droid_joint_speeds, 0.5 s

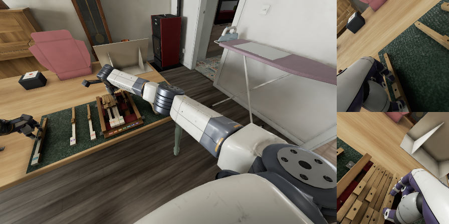R joints 78 -1 -67 35 41 -62 39, 790 -29 838, 2 0 -100, 100 -2 2, 16, tips 15 26 125, 15 68 125, 7 45 62, -10 43 56, -21 42 55. L joints 71 44 -72 59 66 -49 15, 738 371 791, 2 0 -100, -100 4 -2, 28, tips 15 -17 124, 15 -76 126, 6 -44 74, -10 -40 66, -21 -39 60. Torso joints 587. Base. Camera 120 -40 1299, 60 -34 -72, -49 -87 0

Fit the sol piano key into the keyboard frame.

[-0.04, -0.01, 0.00, -0.03, -0.02, 0.04, 0.00, 0.99, 0.000, 0.000, 0.000, 0.000, 0.000, 0.000, 0.000, 0.000, 0.000, 0.000, 0.000, 0.000, 0.000, 0.000, 0.000, 0.00, -0.01, 0.00, -0.01, 0.00, 0.01, -0.01, 0.71, 0.000, 0.000, 0.000, 0.000, 0.000, 0.000, 0.000, 0.000, 0.000, 0.000, 0.000, 0.000, 0.000, 0.000, 0.000, 0.000, 0.000, 0.000, 0.000]
